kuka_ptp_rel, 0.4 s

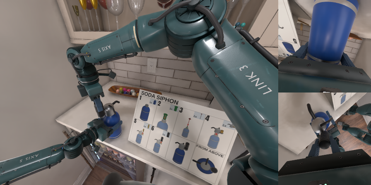R joints 127 -9 -123 71 -40 73 126, 454 83 248, 0 0 -100, -91 -42 0, 33. L joints 57 49 -92 114 -34 -24 98, 490 39 106, 68 -70 -21, 71 70 0, 90. Torso joints 494. Base. Camera 115 -21 527, 81 -19 -56, -23 -97 0

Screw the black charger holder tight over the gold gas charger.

R: PTP_REL {A1 0.02, A2 -0.03, A3 0.04, A4 0.06, A5 -0.06, A6 0.12, A7 -0.17}
R: GRIP(44.5)
L: PTP_REL {A1 0.00, A2 0.01, A3 -0.02, A4 0.05, A5 0.00, A6 -0.04, A7 -0.02}
L: GRIP(75.0)
